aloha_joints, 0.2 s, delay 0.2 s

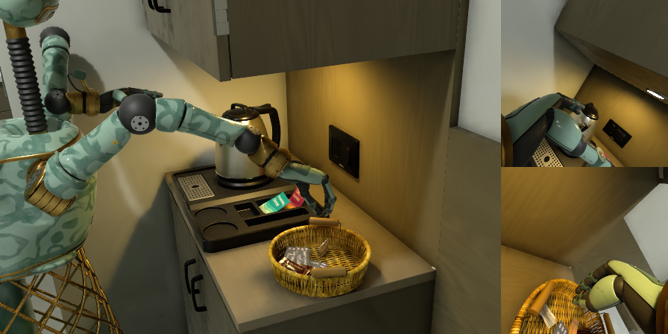R joints 134 14 4 72 -77 -33 87, 566 -324 113, 23 -12 -97, 73 -63 25, 2, tips 13 32 105, 17 46 106, 4 47 105. L joints 170 16 87 144 89 91 31, 301 27 289, 81 -55 -21, -57 -82 0, 81, tips 13 10 103, 18 -89 104, 3 -89 105. Torso joints 514. Camera 171 -1149 582, 27 89 -38, 95 -32 -6
[2.966, 0.287, 1.522, 2.511, 1.556, 1.591, 0.535, 1.00, 0.013, 0.010, 0.103, 0.018, -0.089, 0.104, 0.003, -0.089, 0.105, 2.335, 0.252, 0.075, 1.255, -1.336, -0.570, 1.510, 0.03, 0.013, 0.032, 0.105, 0.017, 0.046, 0.106, 0.004, 0.047, 0.105, 0.514]

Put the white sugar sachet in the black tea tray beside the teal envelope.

[2.965, 0.286, 1.521, 2.510, 1.555, 1.591, 0.534, 1.00, 0.013, 0.010, 0.103, 0.018, -0.089, 0.104, 0.003, -0.089, 0.105, 2.224, 0.220, 0.032, 1.256, -1.393, -0.512, 1.796, 0.35, 0.013, 0.019, 0.105, 0.017, 0.060, 0.106, 0.004, 0.060, 0.105, 0.514]
